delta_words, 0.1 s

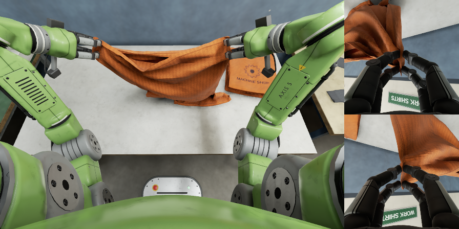R 185 345 412, -35 67 65, -88 0 -47, 0, tips 18 -5 148, 18 10 148, -18 7 148, -18 -8 148. L -245 347 412, 35 67 66, -88 0 47, 0, tips 19 8 148, 18 -8 149, -18 -10 148, -18 6 148. Base. Head 0 63. Camera 777, 0 89 45, 100 0 0

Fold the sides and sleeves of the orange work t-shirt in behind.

R up 1 near 1 tipaway 0t500520489i500472485m500474485r500526485 L up 1 near 1 tipaway 0t500480490i500530483m500527485r500471483 B442513499
